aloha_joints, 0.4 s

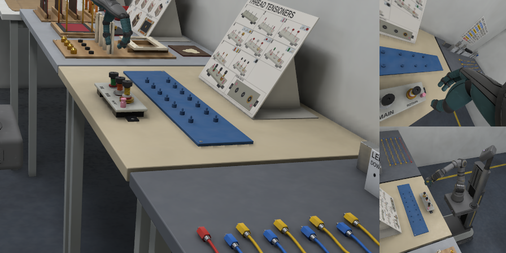R joints 116 29 136 115 -56 82 85, 392 -68 177, 0 1 -100, 55 -84 0, 30, tips 12 18 104, 20 61 105, 5 61 105. Torso joints 439. Base. Camera 35 -1536 470, 34 89 -31, 94 -33 8
[2.032, 0.508, 2.367, 2.007, -0.986, 1.431, 1.478, 0.38, 0.012, 0.018, 0.104, 0.020, 0.061, 0.105, 0.005, 0.061, 0.105, 0.439, 0.000, 0.000, 0.000]

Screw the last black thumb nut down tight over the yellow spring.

done
